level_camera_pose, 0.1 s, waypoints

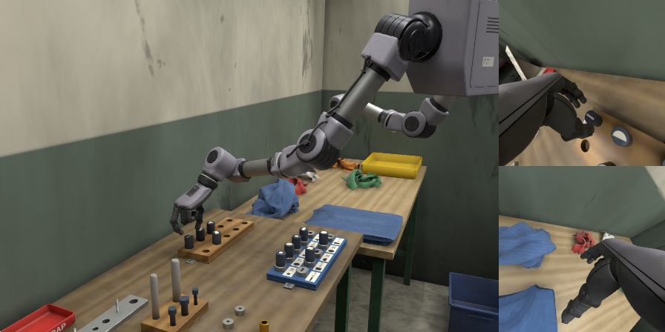R 322 378 1786, 8 99 -10, -37 12 92, 96, tips 15 -12 123, 26 105 124, 5 106 125, -16 106 122, -40 102 103. L -185 494 1231, 0 100 0, 86 0 51, 42, tips 15 -18 125, 23 -75 125, 5 -75 125, -11 -40 66, -27 -38 59. Base. Camera 585, 0 24 97, 100 0 0
R580595697508599490463512592096t500500500i500500500m500500500r500500500l500500500 L454624558500600500586500551042t500500500i500500500m500500500r500500500l500500500 B500500500

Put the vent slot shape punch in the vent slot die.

L454630558500600500586500551032t500495500i499505500m500505500l500500499
